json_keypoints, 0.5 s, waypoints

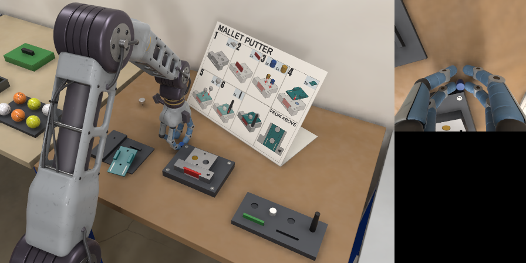R 841 63 22, 1 0 -100, 97 -24 1, 9, tips 18 -13 146, 18 13 146, -18 16 147, -18 -16 147. Base. Camera 108 -421 842, 65 36 -67, 48 -88 -1
{"arm": {"points": [839.7, 62.9, 141.6, 826.7, 66.2, 21.4, 855.3, 59.2, 21.7], "thumb": [18.4, -12.7, 146.0], "index": [18.4, 12.8, 146.1], "middle": [-18.4, 15.5, 146.9], "ring": [-18.4, -15.5, 147.0]}, "base": [0.0, 0.0, 0.000]}

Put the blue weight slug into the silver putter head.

{"arm": {"points": [839.6, 62.2, 155.7, 831.1, 64.5, 35.6, 850.5, 59.6, 35.8], "thumb": [18.4, -7.7, 143.4], "index": [18.4, 5.3, 142.6], "middle": [-18.4, 4.9, 142.3], "ring": [-18.4, -4.5, 142.2]}, "base": [0.0, -0.1, 0.000]}
